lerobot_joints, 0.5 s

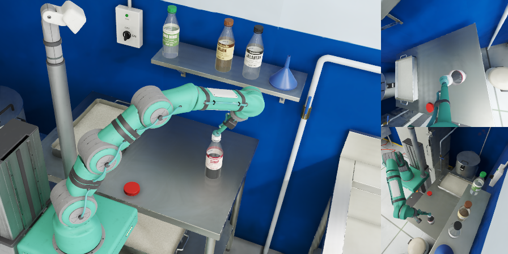R joints -50 29 16 65 3 92 104, 337 570 209, -42 26 -87, 90 6 -42, 40. Torso joints 582. Camera 664 -753 1365, -24 73 -64, 93 36 6
{"j1.pos": -50.3, "j2.pos": 28.8, "j3.pos": 16.5, "j4.pos": 64.7, "j5.pos": 3.1, "j6.pos": 91.6, "j7.pos": 104.2, "grip.pos": 100, "t1.pos": 582.0}

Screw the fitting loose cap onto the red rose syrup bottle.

{"j1.pos": -44.7, "j2.pos": 38.9, "j3.pos": 15.3, "j4.pos": 59.6, "j5.pos": 9.8, "j6.pos": 108.8, "j7.pos": 87.3, "grip.pos": 100, "t1.pos": 581.3}
